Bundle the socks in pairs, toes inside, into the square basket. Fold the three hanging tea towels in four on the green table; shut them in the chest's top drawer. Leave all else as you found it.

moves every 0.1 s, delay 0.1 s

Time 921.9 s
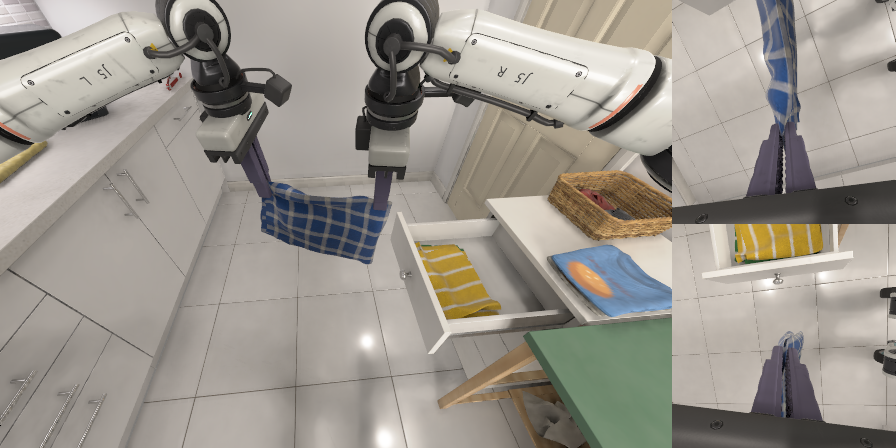C545 R522573343507598517484518403006e585522301 L467573352507598516484517403005e404527299 E500545

R501500500 B500500518
L501500501 B500500510
R501500500500500500495 B501500503
B507500500
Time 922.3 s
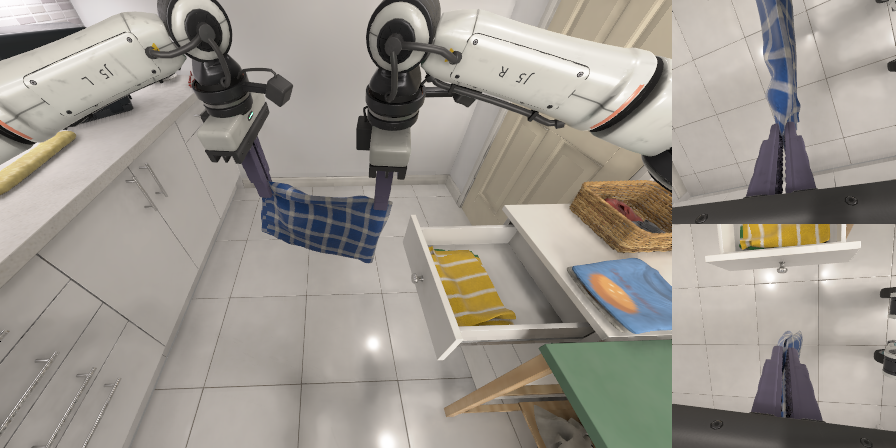C545 R522573343507598517484518403006e585522302 L467573352506598516484517403005e404527299 E500545

B516500499
B525500500
B533500500
B541500500
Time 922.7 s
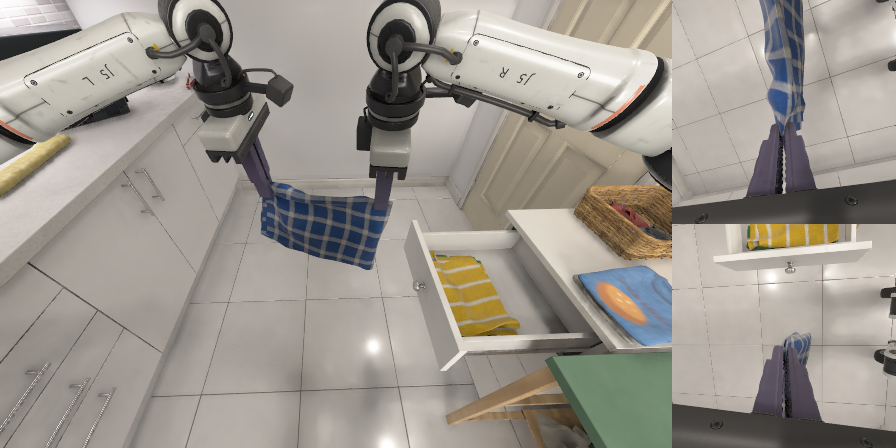C545 R522573343507598517484518403004e585522302 L467573352506598517484517403005e404527299 E500545

L500500500 B548500499
B553500499
B558500500
B563500500
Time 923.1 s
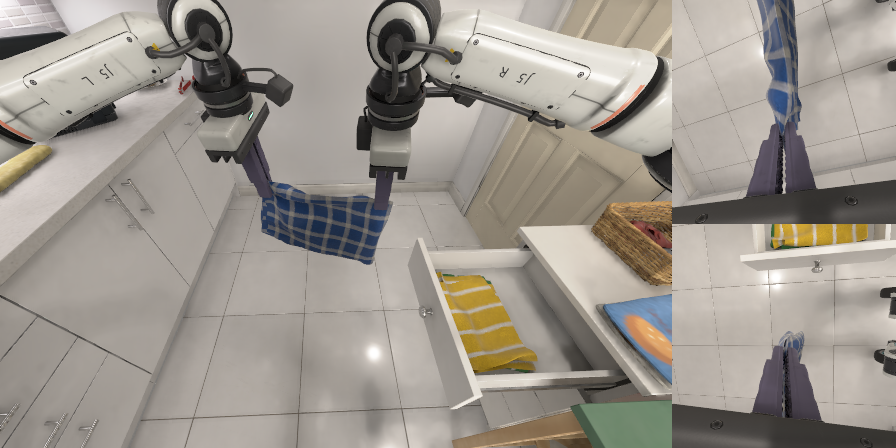C545 R522573343507598517484518403004e585522302 L467573352506598516484517403005e404527299 E500545

B566500499
B567500499
B567500500
B566500500
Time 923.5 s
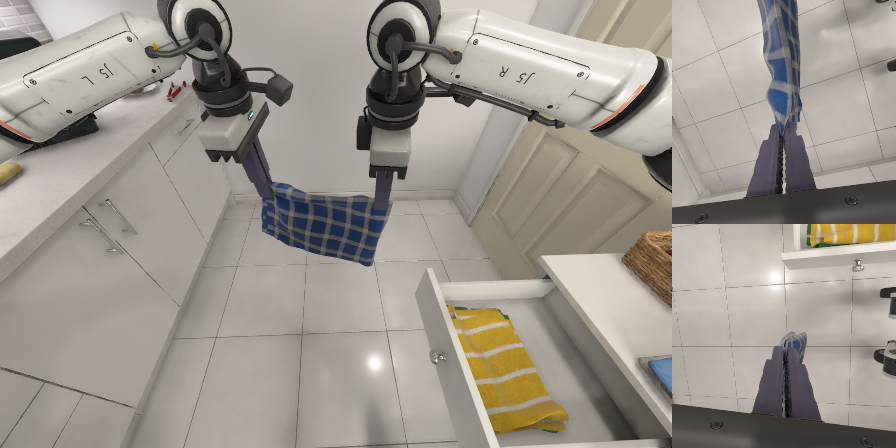C545 R522573343507598517484518403004e585522301 L467573352506598516484517403005e404527299 E500545

B565500499
B562500499
B557500499
B551500500
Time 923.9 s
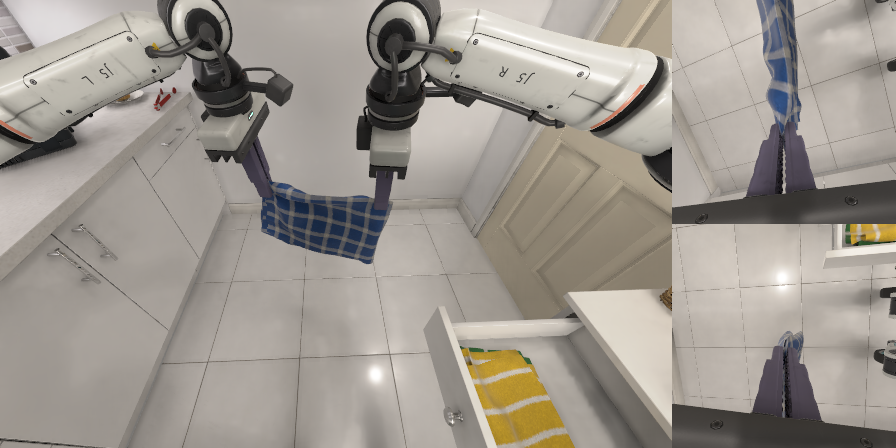C546 R522573342507598517484518403004e585522301 L467573352506599516484517403005e404527298 E500545

B545500500
B538500500
B531500499
B522500500
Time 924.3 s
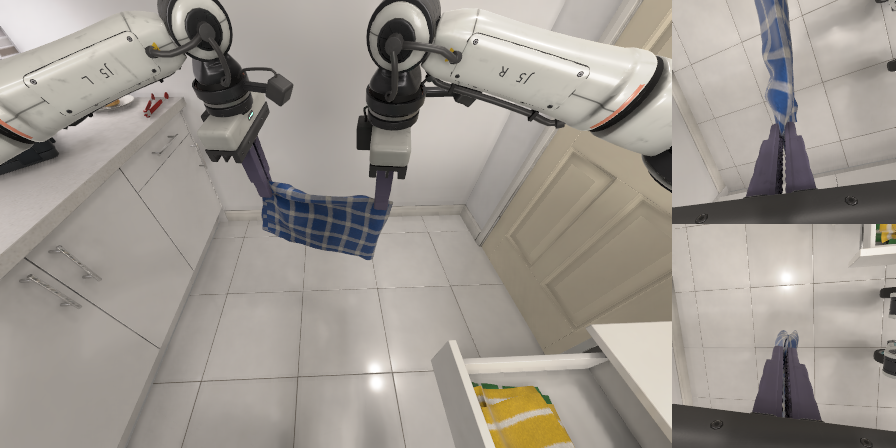C546 R522573342507598517484518403004e585522301 L467573352506599516484517403005e404527298 E500545

B513500500
hold
B500500495
B499500489
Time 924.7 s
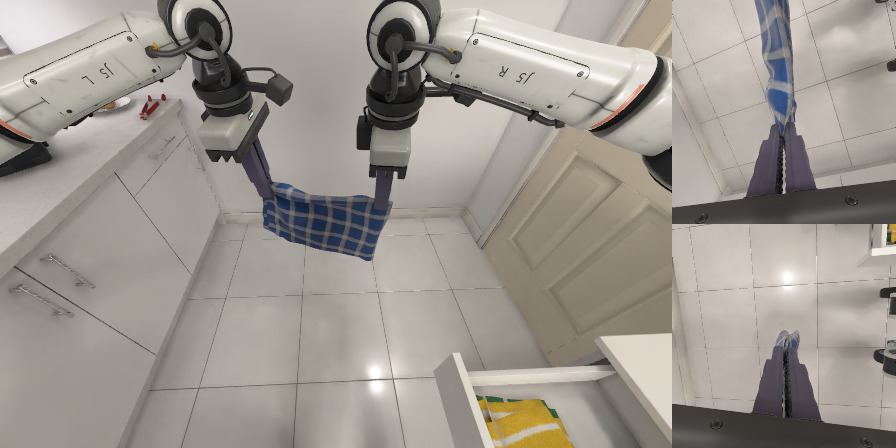C545 R522573343507598517484518403004e585522301 L467573352506598516484517403005e404527299 E500545

B500500481
B501500474
R501500500 L501500501 B501500467
B501500461
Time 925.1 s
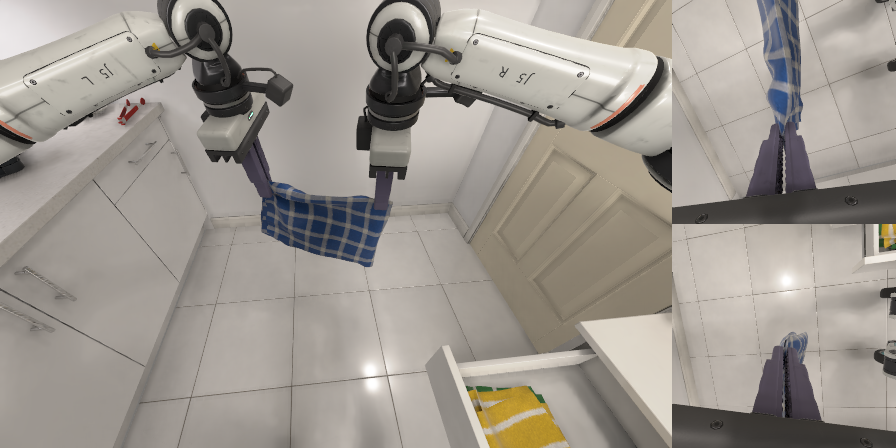C545 R522573343507598517484518403004e585522301 L467573352506598516484517403005e404527299 E500545

B500500454
R501500500 L501500500 B500500448
B500500443
B500500438
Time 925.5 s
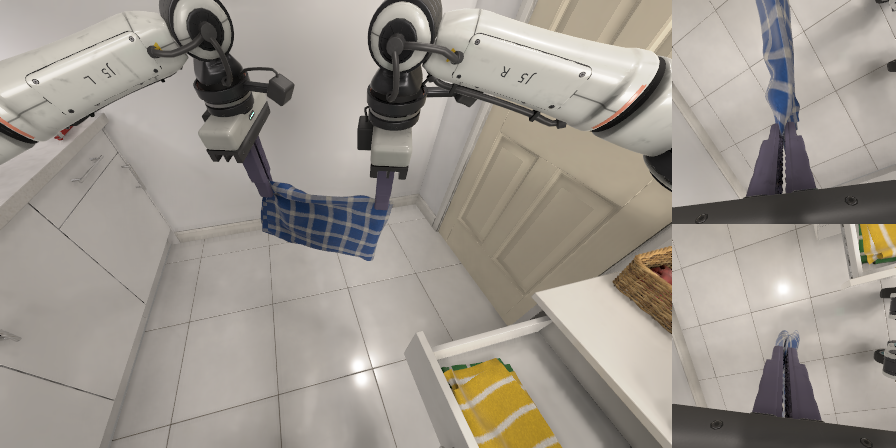C545 R522573343507598517484518403004e585522301 L468573352506598516484517403005e405527299 E500545

B500500433
L501500500501501500500 B500500429
B500500426
R501500499500501500500 B500500423
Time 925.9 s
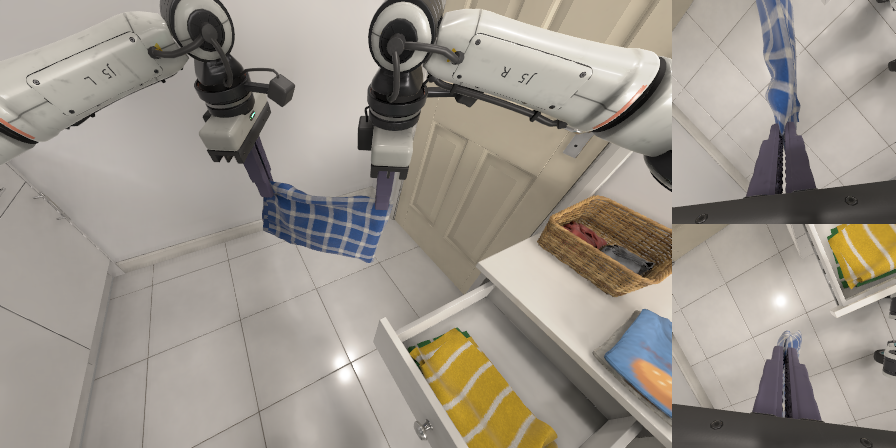C545 R522573343507598517484518403004e585522301 L468573352506598517484518403005e405527299 E500545

B500500421
B500500420
B500500419
B500500419
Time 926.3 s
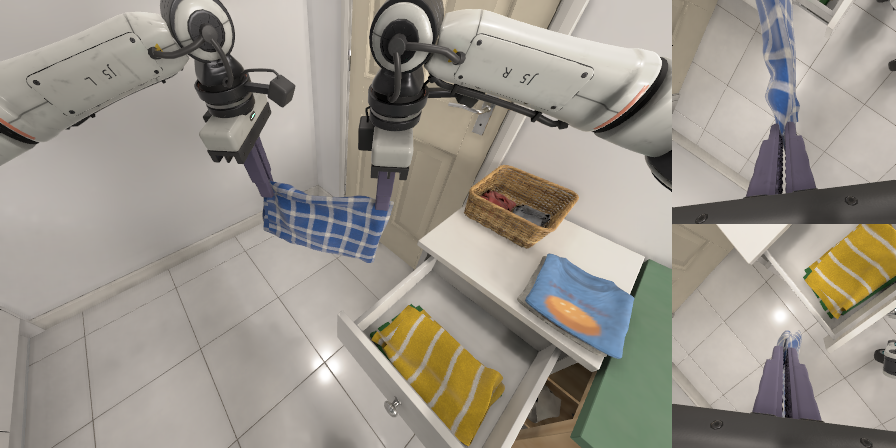C545 R523573342507598517483518403004e586522301 L468573352506598517484518403005e405527299 E500545

B500500419
B500500420
B500500422
B500500425
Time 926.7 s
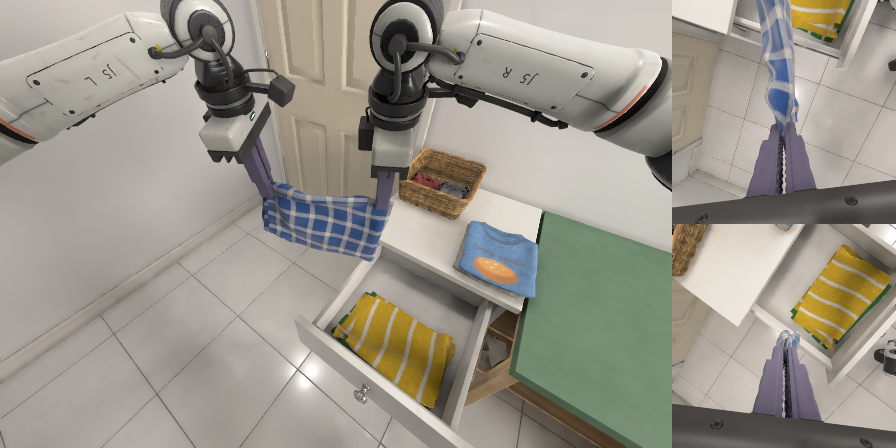C545 R523573342506598517483518403004e585522301 L468573352506598517484517403005e405527299 E500545

B500500428
B500500432
B500500436
B500500441
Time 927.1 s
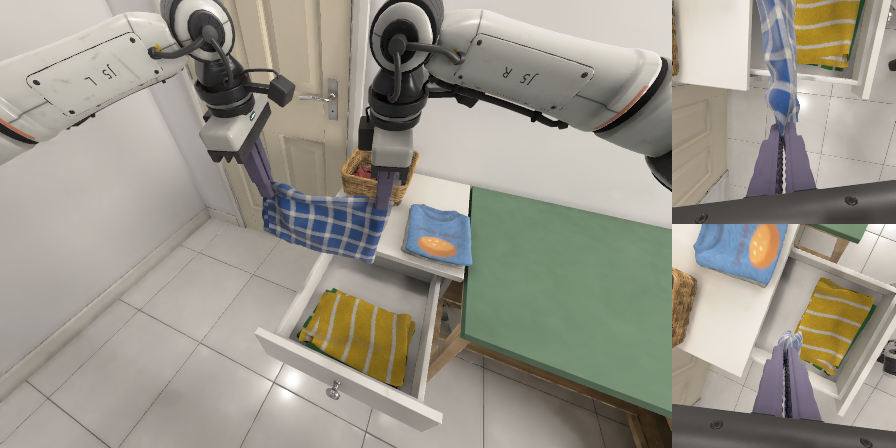C545 R523573342506598517483518403004e585522301 L468573352506598517484518403005e404527299 E500545

R499500500 L499499499 B500500447
B500500452
B500500458
B500500465
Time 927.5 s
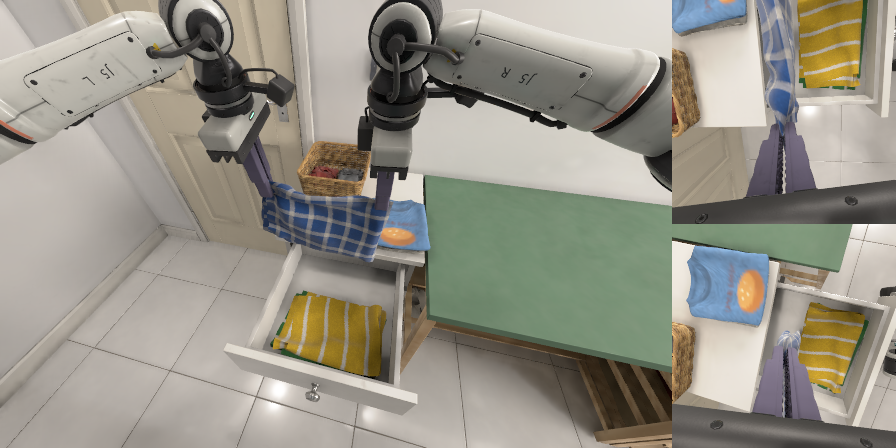C545 R522573342507598517483518403004e585522301 L467573352506598517484518403005e404527299 E500545

B500500472
R499499500 L499500500 B500500479
B500500486
R499500500 L499500500
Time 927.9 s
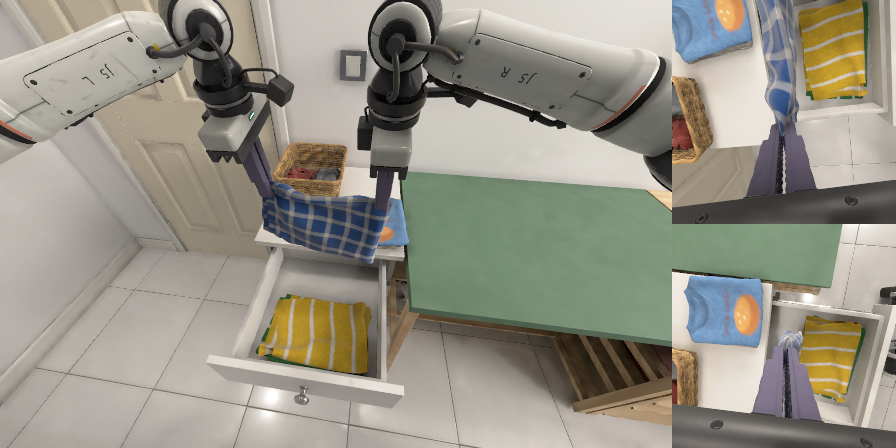C545 R522573342507598517483518403004e585522301 L467573352506598517484518403005e404527299 E500545

hold
L499500500
hold
hold
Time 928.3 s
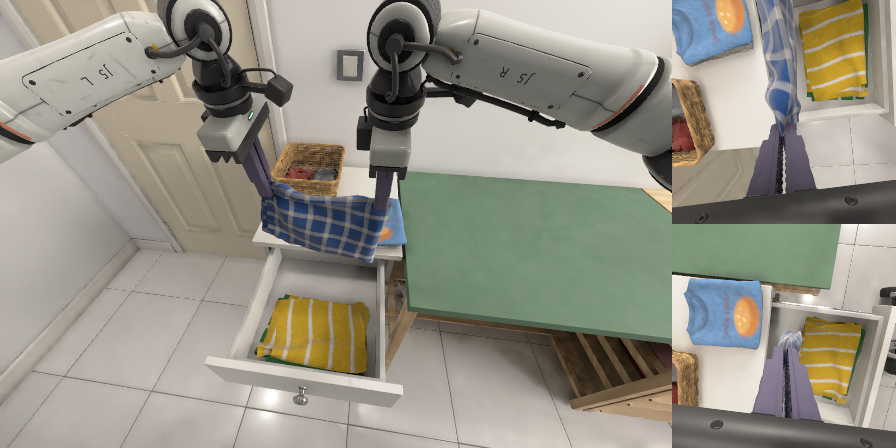C545 R522573342507598517483518403004e585522301 L467573352506598517484518403005e404527299 E500545

hold
R499508499 L498508498
R498517499501499500500 L497517496501499500500
R497521499 L497521495
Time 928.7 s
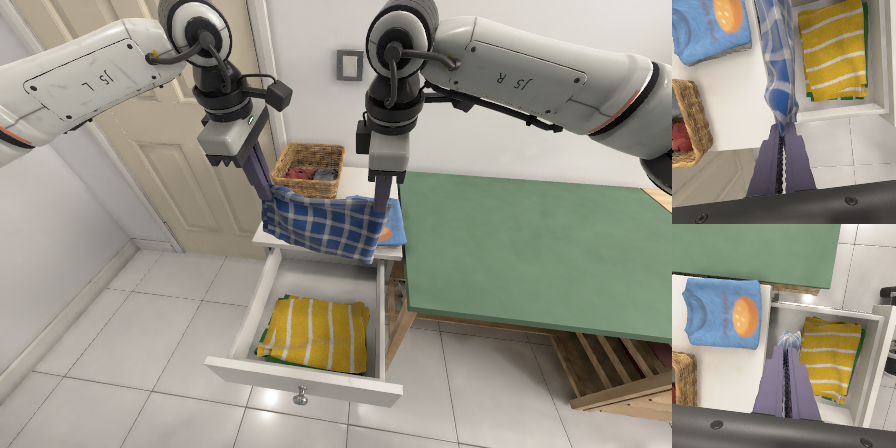C545 R522577342507598518484518403004e585524302 L466576351506598518484519403005e402529298 E500545

R497522499501499500500 L497522495
R498524499 L496524496501499500500
R498525499501499500500 L497525496
R498526499501499500500 L497525497501499499500
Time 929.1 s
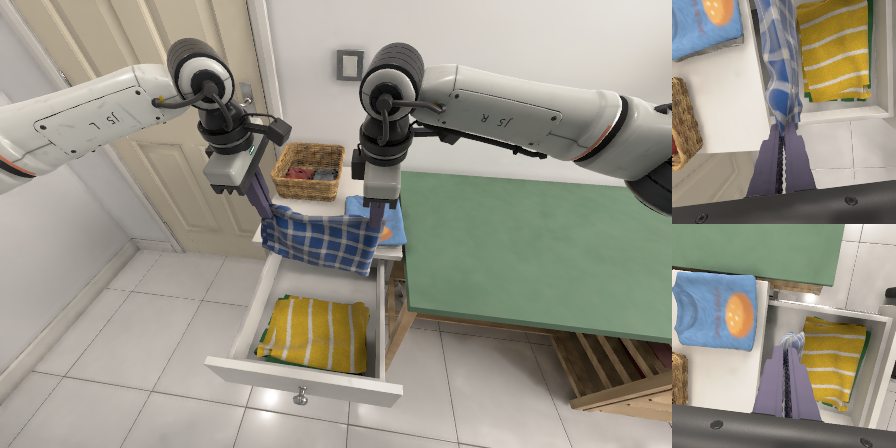C545 R520587342507598519486520403004e586529302 L465587349506598519486520403005e399534296 E500545

R498526499501499500500 L497527498
R498527500501499500500 L498528499501499500500
R498528500501499500500 L498527499
R499528500501499500500 L498527499501499500500
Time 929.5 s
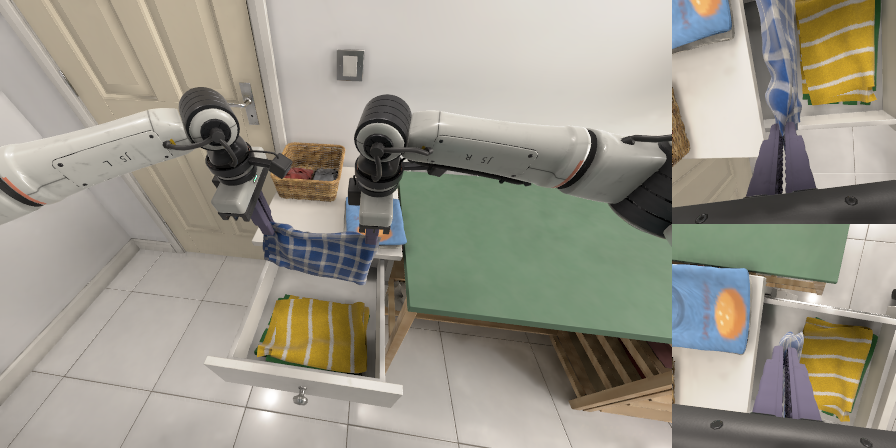C545 R519600342507598520487521403004e586535302 L464599349506598520487521403005e397540295 E500545

R499528500502499500500 L499528500502499500500
R500527501 L500528501502499500500
R501527503502500500500 L500527502502500500500
R501527506502500500500 L501527505502500499500
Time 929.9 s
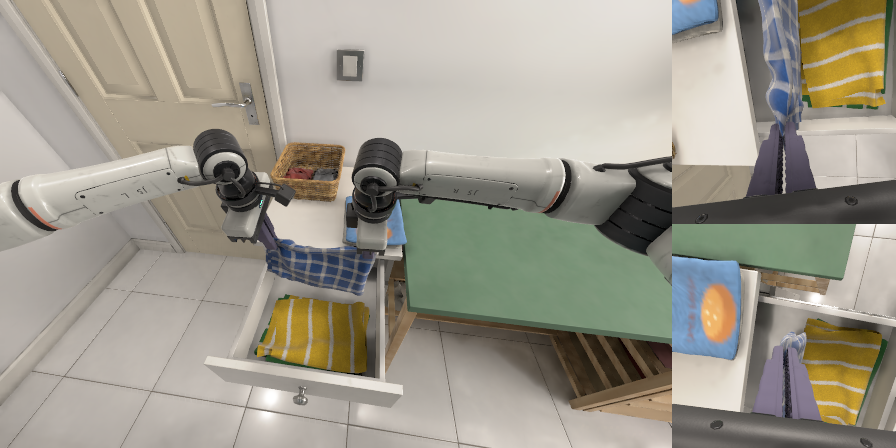C545 R519612342507597523489523403004e586542302 L464612349506597523489523403005e396546293 E500545

R501526507502500500500 L501527507502500499500
R501525507502500500500 L501526507502500500500
R501525506502500500500 L501524506503500500500
R500523504502500500500 L500523504
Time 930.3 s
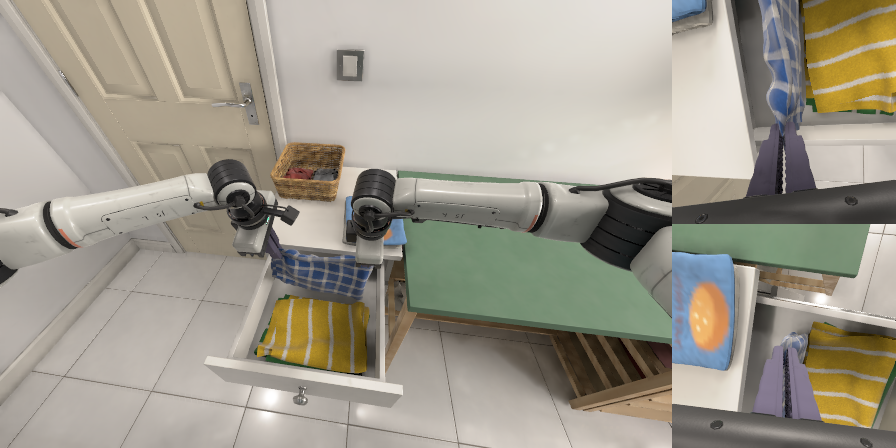C545 R520624345507597525489526404004e585548301 L464624352506597525489526404005e398551293 E500545

R499522502502500500500 L500522502
R500521499 L500520499501500500500
R500518497e501514496 L500518498
R500510497e501511497 L500511497
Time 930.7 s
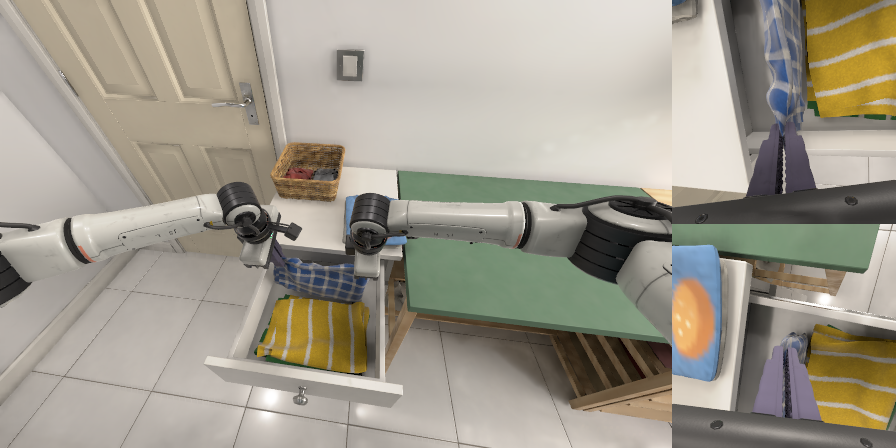C545 R520633345507596527489527404004e584553300 L464633352506596527489527404005e398555292 E500545

L500503499
hold
hold
hold
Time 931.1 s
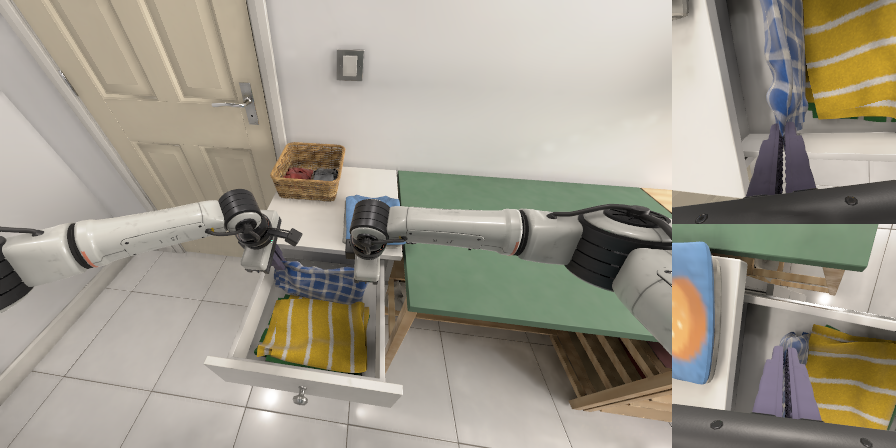C545 R520634345507596527489527404004e584554300 L464634352507596527489527404005e398556292 E500545

hold
hold
hold
hold
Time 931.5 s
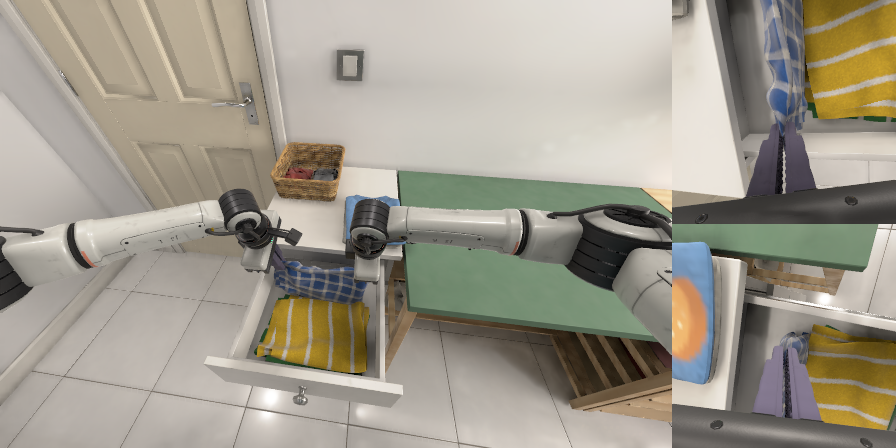C545 R520633345507596527489527404004e584554300 L464634352507596527489527404005e398556292 E500545

hold
hold
hold
hold
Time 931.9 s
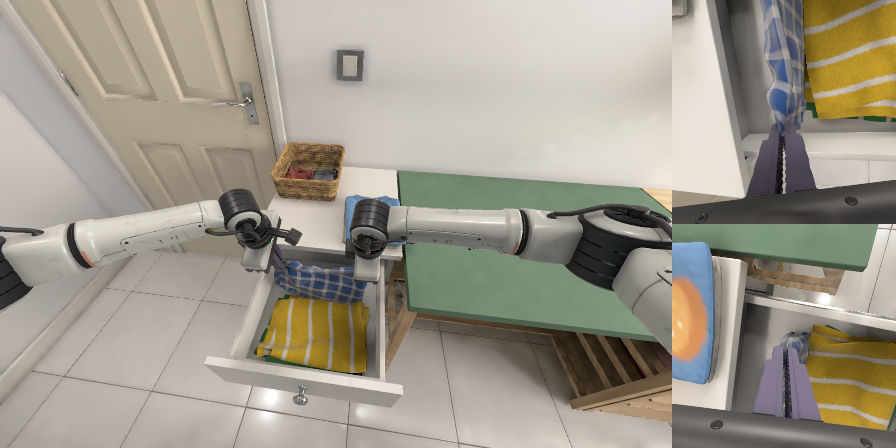C545 R520633345507596527489527404004e584554300 L464634352507596527489527404005e398556292 E500545

hold
R500501499 L500500499
R499504493e501509497 L499503494
R498507487499500500500e502517494 L497507488499500500500
R498509484498500501500e503521492 L497510485498500500500
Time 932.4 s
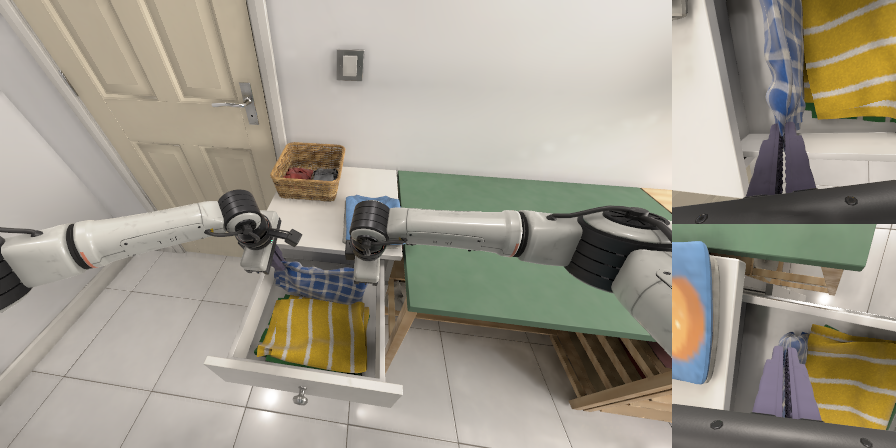C545 R519635343507596526489527404004e584558299 L464635350507596526489527404005e397556291 E500545

R497511483e502522491 L497511484498500500500
R498512482498500500500e502522490 L498512484498501500500
R498513481497500500500e500521490 L498513483497501500500
R497515481497500500500e499520490 L497515482497500501500
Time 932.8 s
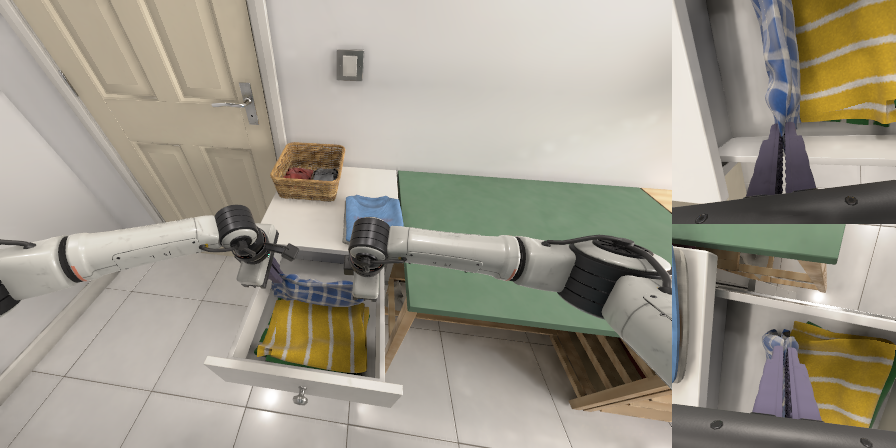C545 R518640335506597523489524403004e585567295 L463640343507597523489524404005e395558289 E500545

R497516481498500500500e499520489 L498516483497500501500
R497517480498500500500e499520489 L498517483497500500500
R497517481497500500500e499518489 L498517483497500500500
R498518481497500500500e499516489 L498518483497500500500
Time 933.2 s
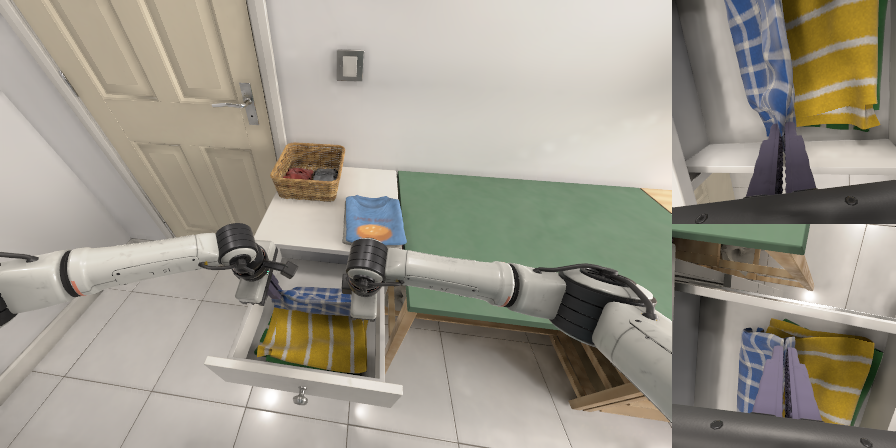C545 R517647326506598519489520403004e584576290 L462647335506598519489519403005e394561287 E500545

R498519482497500501500e499514490 L498519484497501501500
R497520482495500501500 L498519485496501501500
R498520483494501501500 L498519485495500500500
R498519484495501501500 L498518486494500500500
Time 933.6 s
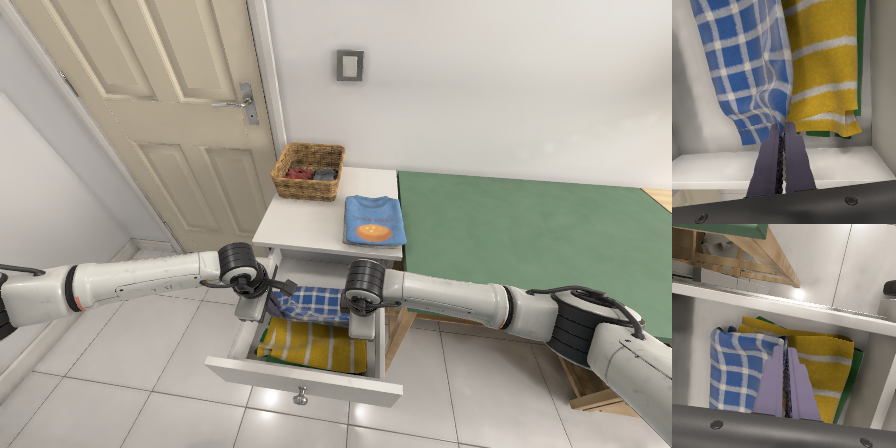C545 R516656318505599513489514402004e584582286 L461655328505599513488514402005e394565285 E500545

R498517484495500501500 L498517485494500501500
R498514483495500500500 L498515485495501501500
R498513482494500500500 L498513484495501501500
R498510483495500501500 L498510484495500501500
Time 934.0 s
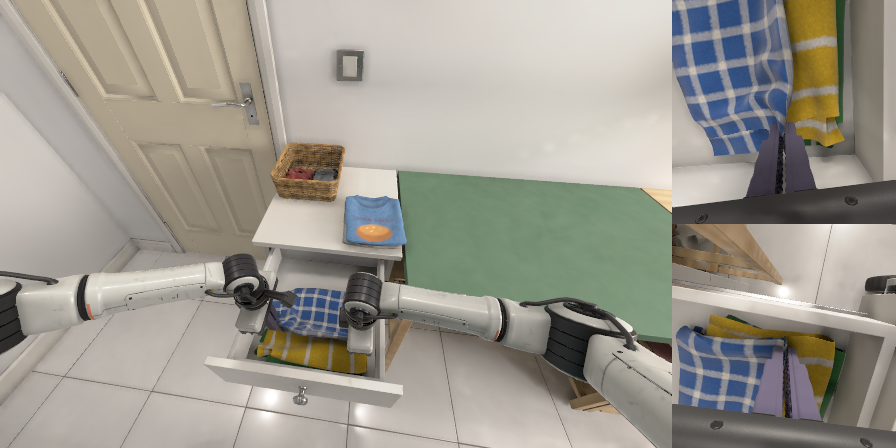C545 R515663311504600505489506401004e582585284 L460663321504600505488505401005e395568285 E500545

R498508484495500501500 L498507485496500500500
R499505490 L498504491497500500500
hold
R500500499
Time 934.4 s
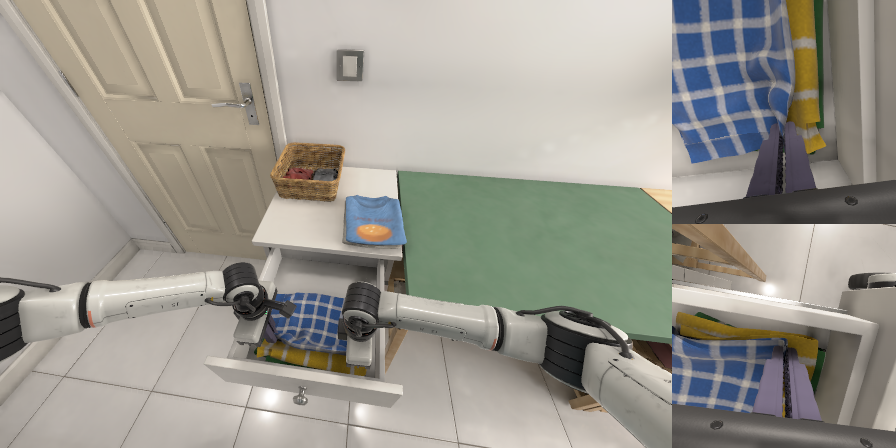C545 R514666306503600500489500401004e583586282 L459666316504600500488500401005e395569284 E500545

L500500500
hold
R500500499500500500510 L500500499500500500510
R500499498500500500507 L500500497500500500507
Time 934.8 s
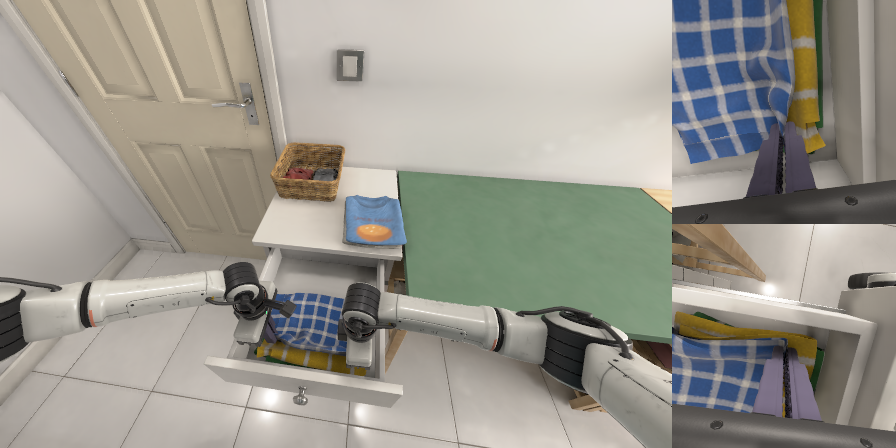C545 R514666305503600500489500401004e583586282 L459666316504600500488500401005e395569284 E500545

R500499496500501500519 L499499495500500500518
R499499495 L499499495
R499499495500500500530 L499499495500500500520
R499499495e500505496 L500499495
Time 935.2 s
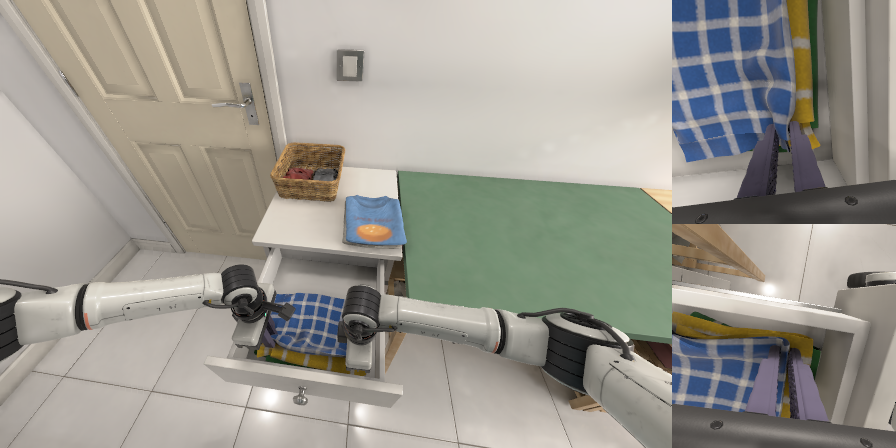C545 R514665304503600500488501401011e583587282 L459665314504600500488500401012e394568283 E500545

R500497494e500507493 L500496495e497496501
R499491493e500507492 L499490493
R499484494e500506493 L499484494
R500479497e500503497 L499480497
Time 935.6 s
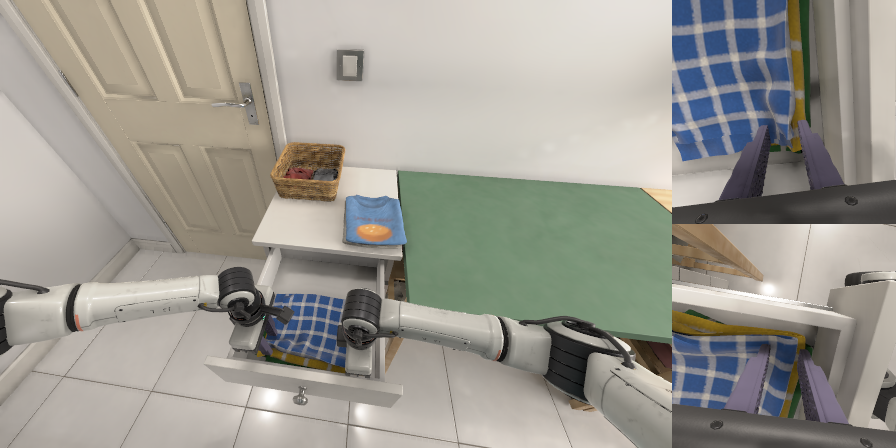C545 R513662301503600500488500401034e583590278 L458662311504600500488500401035e392566283 E500545

R500476499e500501500 L500476499
R500476500e498500501 L500475500
R500476502e497498502 L500475502
R501474507 L501475507
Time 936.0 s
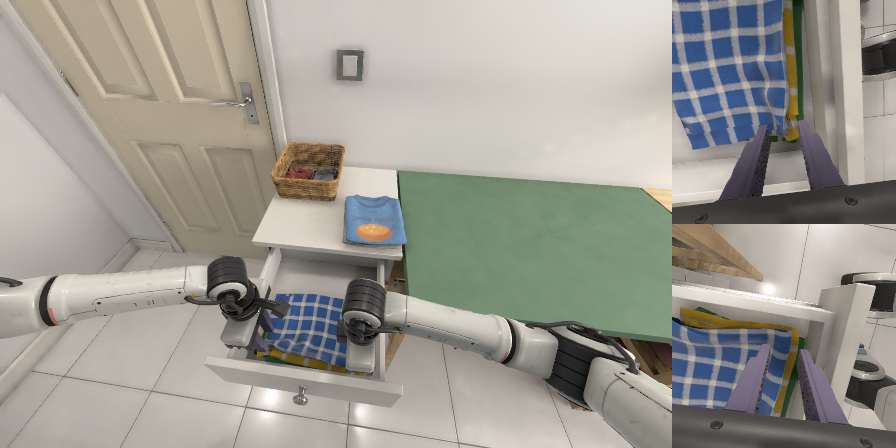C545 R513652300503600500488501401034e583589279 L458651311504600500488501401035e389561283 E500545

R501473510 L502475511
R501474511 L502474511
R501474512 L502474511
R501474512 L502474512
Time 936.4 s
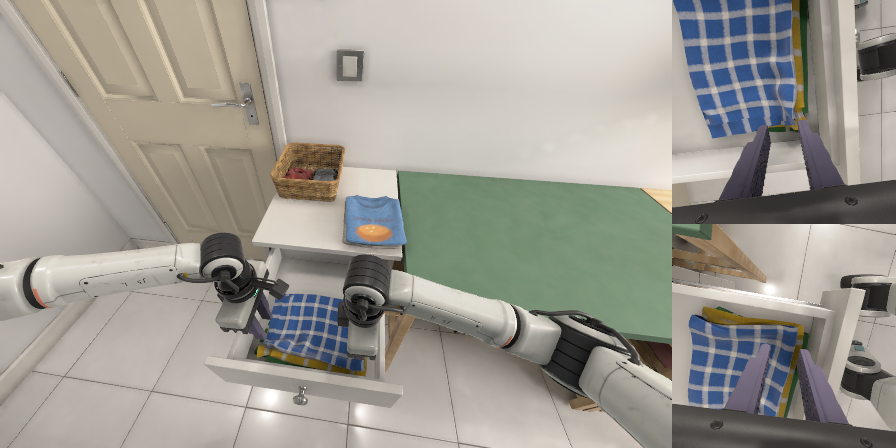C545 R514640305503600500488501401034e582586283 L459640315504600500488500401035e389556285 E500545

R501479509 L501479509
R501489504 L500490504
L500498501
hold
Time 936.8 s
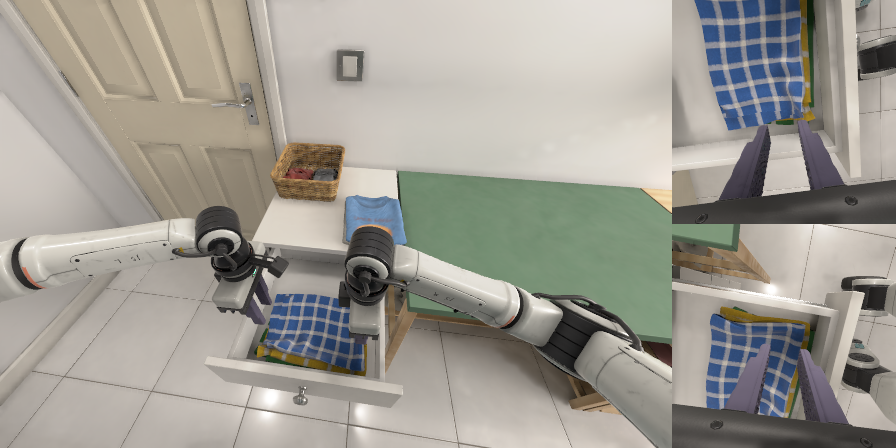C545 R514633308503600500488501401034e582583285 L459633319504600500488500401035e390554286 E500545

hold
R508493500499497500500 L501500493500500499496
R516485498499494500500 L502500485501501498493
R520482497500493501500 L502500481502501497500
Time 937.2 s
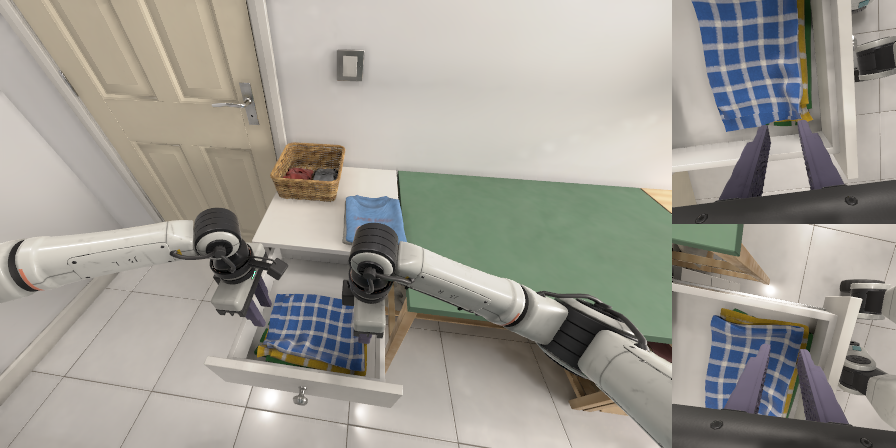C545 R518629307503600500493500400034e585582285 L460633315505600500487501401035e388554285 E500545

R521482497500492501503 L502501480501500497500
R522481498500491500500e525481503 L502501480501500497496
R523481498500491500500e528470506 L503500479501501497491
R525481497499491501500e532467502 L503500478501501497500
